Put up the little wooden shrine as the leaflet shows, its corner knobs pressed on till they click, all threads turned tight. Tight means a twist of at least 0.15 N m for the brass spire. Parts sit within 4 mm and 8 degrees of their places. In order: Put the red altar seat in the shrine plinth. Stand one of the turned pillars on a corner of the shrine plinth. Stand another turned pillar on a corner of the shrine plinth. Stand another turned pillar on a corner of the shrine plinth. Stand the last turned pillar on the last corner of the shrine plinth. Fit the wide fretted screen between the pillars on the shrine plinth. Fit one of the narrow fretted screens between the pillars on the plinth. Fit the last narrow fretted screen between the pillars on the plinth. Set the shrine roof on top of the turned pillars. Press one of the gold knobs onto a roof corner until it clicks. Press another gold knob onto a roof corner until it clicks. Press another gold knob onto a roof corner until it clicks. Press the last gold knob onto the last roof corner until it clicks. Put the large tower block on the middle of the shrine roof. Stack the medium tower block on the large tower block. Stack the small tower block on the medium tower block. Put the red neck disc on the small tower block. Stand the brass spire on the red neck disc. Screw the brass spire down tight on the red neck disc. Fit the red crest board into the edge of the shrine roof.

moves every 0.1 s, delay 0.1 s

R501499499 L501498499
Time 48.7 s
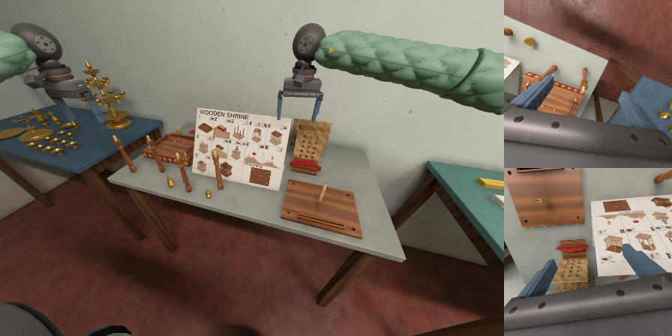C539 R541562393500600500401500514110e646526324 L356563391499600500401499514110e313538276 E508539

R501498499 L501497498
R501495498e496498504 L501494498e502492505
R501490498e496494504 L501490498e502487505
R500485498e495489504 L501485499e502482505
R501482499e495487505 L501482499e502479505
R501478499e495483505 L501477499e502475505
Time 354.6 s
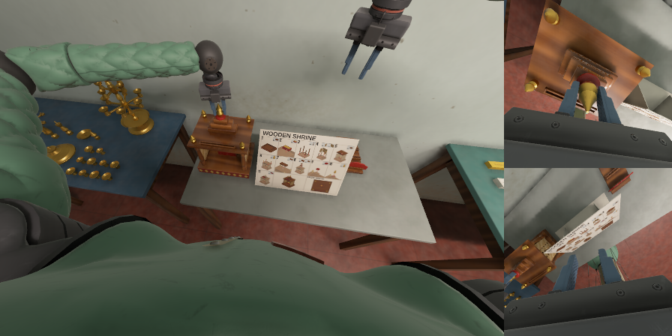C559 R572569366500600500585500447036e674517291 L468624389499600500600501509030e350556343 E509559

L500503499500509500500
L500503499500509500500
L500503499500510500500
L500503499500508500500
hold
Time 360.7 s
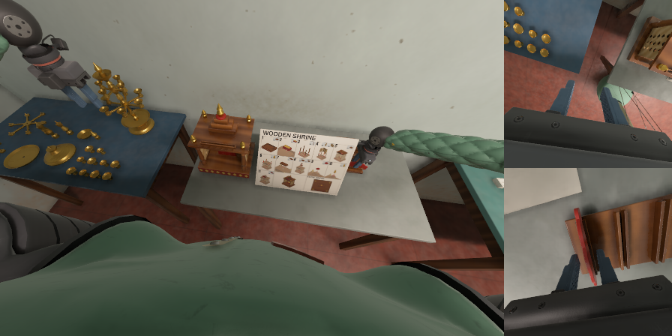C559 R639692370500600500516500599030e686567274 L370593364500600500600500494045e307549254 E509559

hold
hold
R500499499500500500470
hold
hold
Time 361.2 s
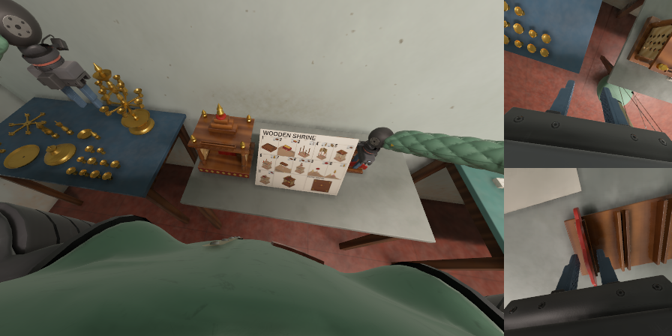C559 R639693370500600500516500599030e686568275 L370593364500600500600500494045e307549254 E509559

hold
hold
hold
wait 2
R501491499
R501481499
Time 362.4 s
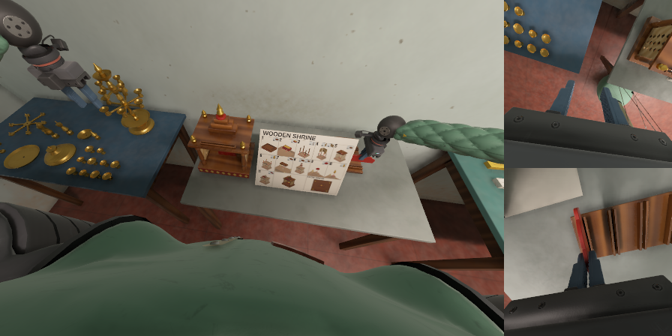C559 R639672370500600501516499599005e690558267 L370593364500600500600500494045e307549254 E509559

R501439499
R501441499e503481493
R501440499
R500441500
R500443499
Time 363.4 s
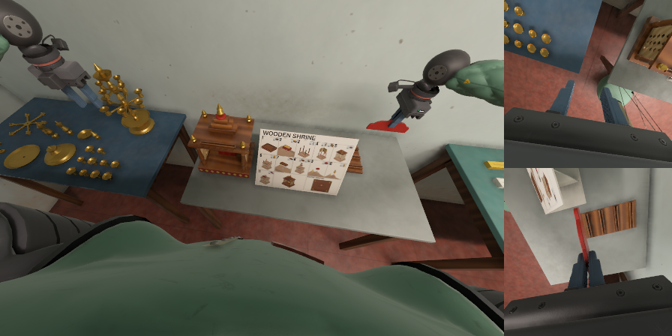C559 R635619370500600500516500599005e693544258 L370593365500600500600500494045e307549255 E509559

R445486498e490494532
R442490497e487493537
R442494496e485494539
R443493497
R443495497 L501498498
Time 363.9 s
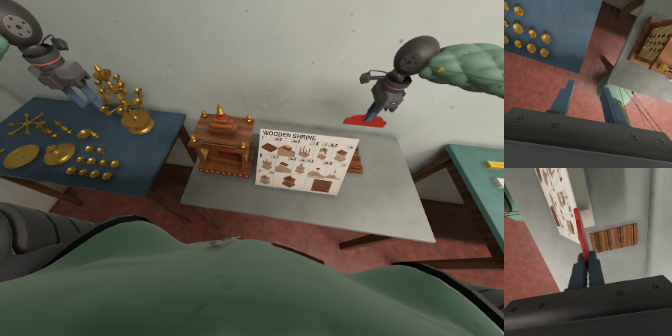C559 R603612369500600500516500599005e686539277 L370593364500600500600500494045e307549254 E509559

R443497497
R443498497e475495546
R442498497
R442499498
R442500497
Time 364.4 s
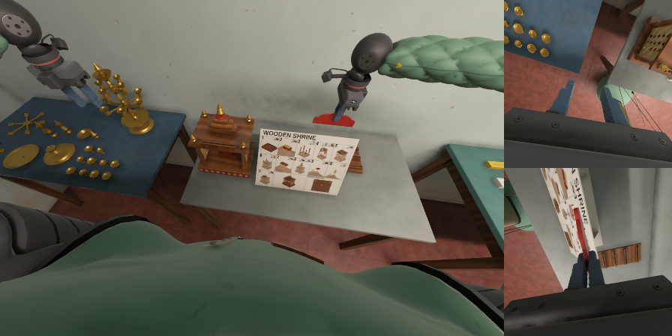C559 R572611368500600500516500599005e674537300 L370593364500600500600500494045e307549254 E509559

R443500497e464498547
R442501497e461497547
R443502497e458500546
R443503497e456502544
R443502497
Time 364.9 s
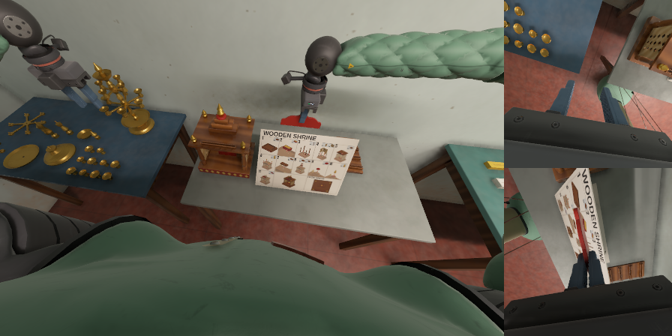C559 R545612367500600500516500599005e659536318 L370594364500600500600500494045e307549254 E509559

R443504497
R442504497
R443506497e449505536
R442507497
R444507497
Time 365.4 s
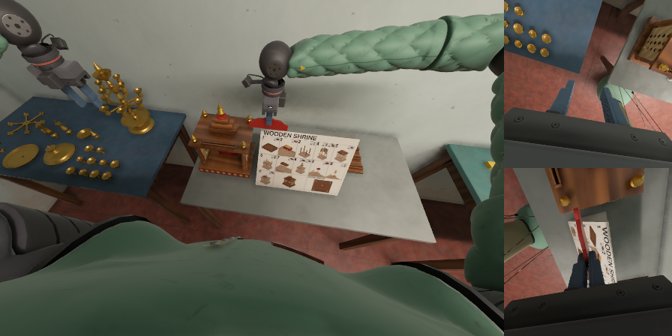C559 R511615366500600500516500599005e630537341 L370593364500600500600500494045e308549254 E509559

R444508497
R444510497
R444512497e440511524
R444516497 Le501499507
R447519497
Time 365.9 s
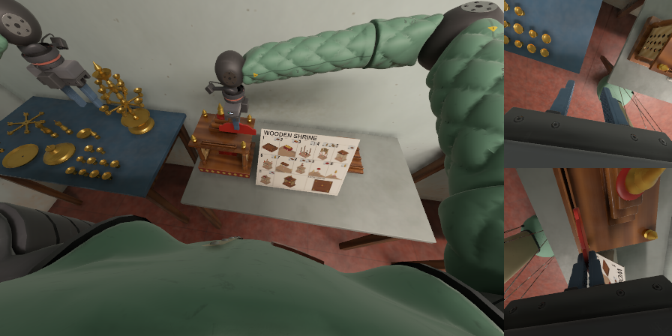C559 R481623366500600500516500599005e602544354 L371594364500600500600500494045e308549254 E509559

R459526497e455522512
R473523499e465516507
R489523498
R498516498
R502506498
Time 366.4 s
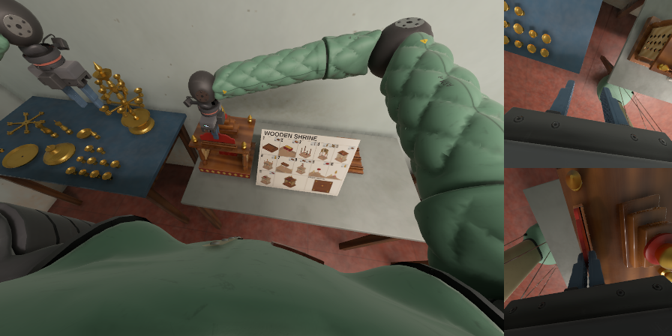C559 R466633365500600500516500599005e589549357 L372593364500600500600500494045e309549254 E509559

hold
R500499499
R500499499
hold
R502499499501500502500
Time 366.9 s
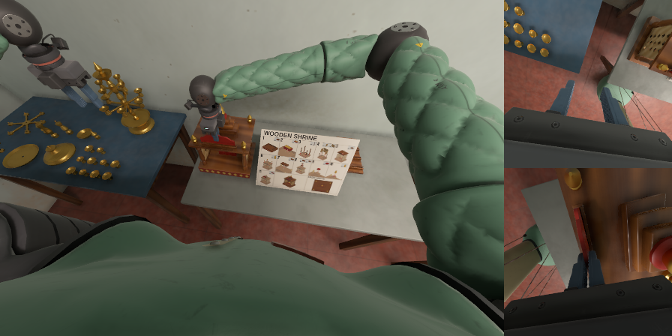C559 R465635365500600500516500599005e588551357 L371593364500600500600500494045e308549254 E509559

R502500499501501504500
R502501499501501504500
R501501499500500503500
R501502499
R501502499
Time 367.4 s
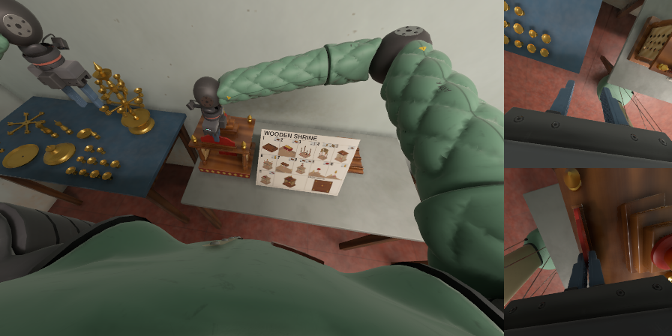C559 R466636365495600501516500599005e591553356 L371593364500600500600500494045e308549254 E509559

R501501499
R502500499
R503500498
hold
R502499498500500499500
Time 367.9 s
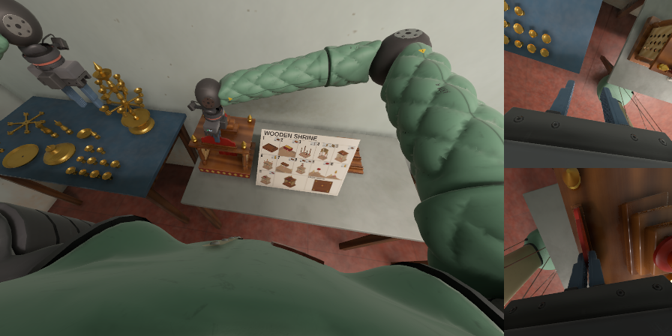C559 R466638365495600501516500599005e592554356 L371593364500600500600500494045e309549254 E509559

R501500499500500498500
R500500499500500497500
R500501499500500497500
R500501499500500497500
R500501499
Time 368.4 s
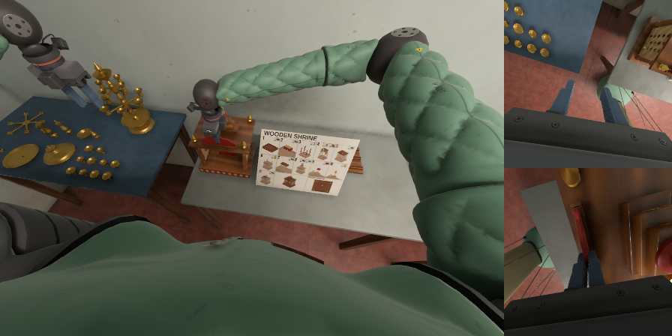C559 R466639365499600501516500599005e589553357 L371593364500600500600500494045e309549254 E509559

R500501499
R501501499
R501500499
hold
hold
R501499499
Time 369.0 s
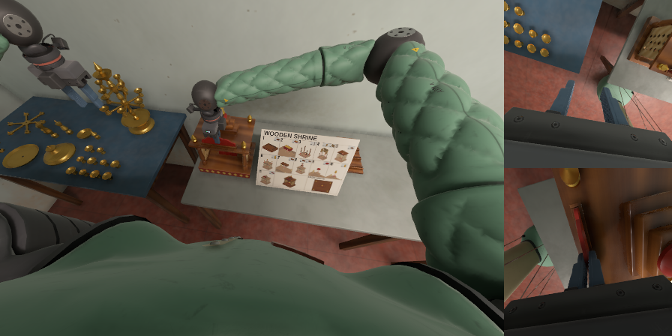C559 R466639365500600500516500599005e589553357 L371593364500600500600500494045e309549254 E509559

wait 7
R501499499500500500515
hold
R501500498
hold
hold
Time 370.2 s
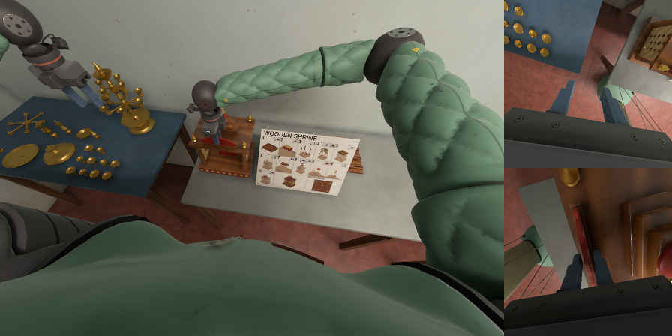C559 R466640365500600500516500599020e589553357 L371593364500600500600500494045e309549254 E509559

hold
hold
R501497499
R501491499
R501482499500501500500
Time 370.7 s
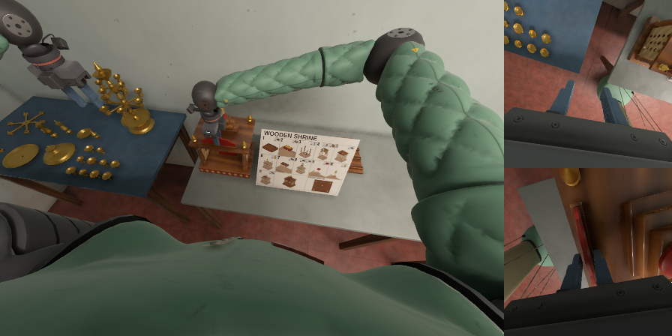C559 R466639365500600500516500599020e589553357 L371593364500600500600500494045e309549254 E509559

R503468500500503500500
R508457503500507500500
R519453510500514500500
R530455517500520500504
R539461521500524500500
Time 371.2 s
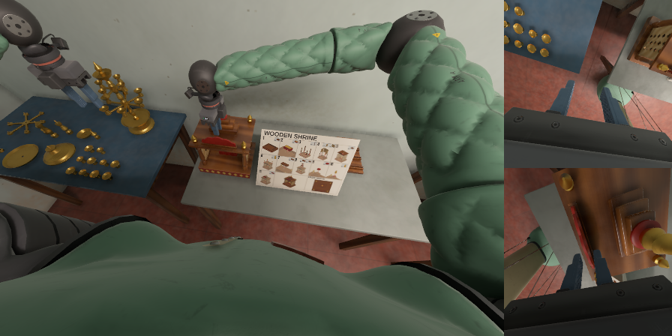C559 R469623367500600500526500596020e594544356 L371593364500600500600500494045e309549254 E509559

R543465524500525500513
R544470525500526500500
R545471526500526500511e529484488
R545476526500526500500
R546477527500526499510
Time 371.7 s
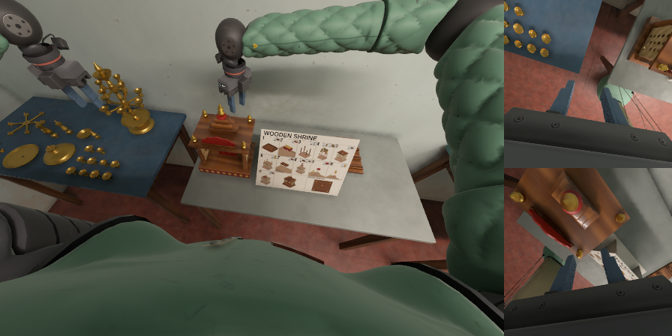C559 R493605382500600500570500572044e616533347 L371593364500600500600500494045e308549254 E509559

R548480527500527499500
R548481527500527500506
R550483529500528500500
R549487528500527500500
R551491530500528500500e519496488
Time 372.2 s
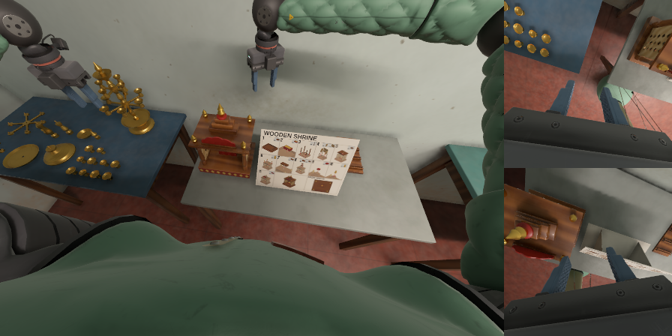C559 R517595397500600500596500530060e632529339 L371593364500600500600500494045e308549254 E509559

R549497528500527500500
R543505525501524499500
R534513519501519499500
R521516511500513500500
R510513504500507500500
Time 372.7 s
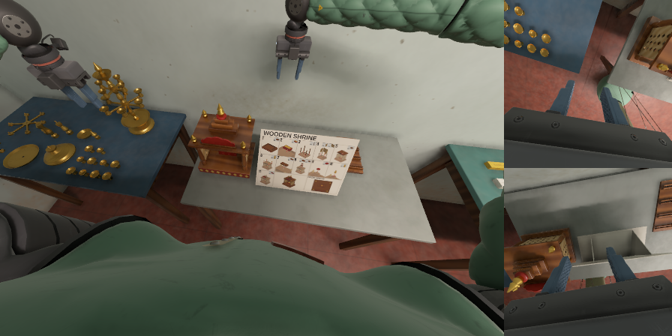C559 R537597410500600500600500490060e639529334 L370593364500600500600500494045e308549253 E509559

R503508500
hold
hold
hold
hold
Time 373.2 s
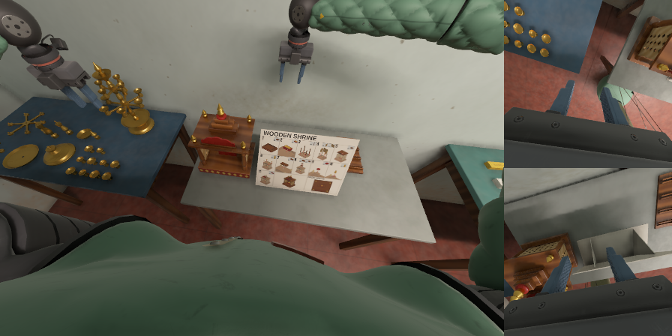C559 R540601411500600500599500484060e640532334 L370593364500600500600500494045e308549253 E509559

hold
hold
hold
hold
R501498498
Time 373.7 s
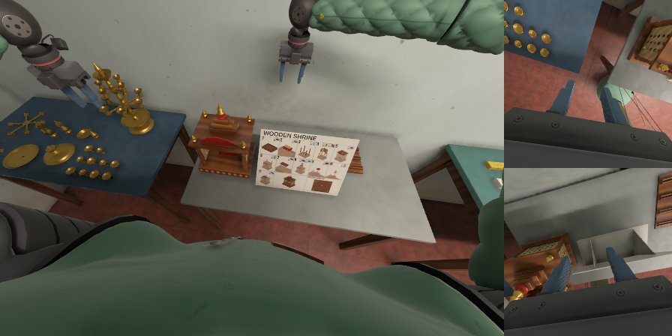C559 R540601411500600500599500484060e640532334 L370593364500600500600500494045e308549253 E509559

hold
hold
hold
hold
hold
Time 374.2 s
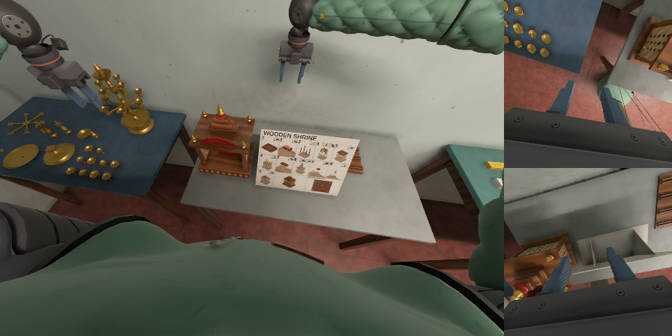C559 R540601411500600500599500484060e640531334 L370593364500600500600500494045e308549253 E509559

done
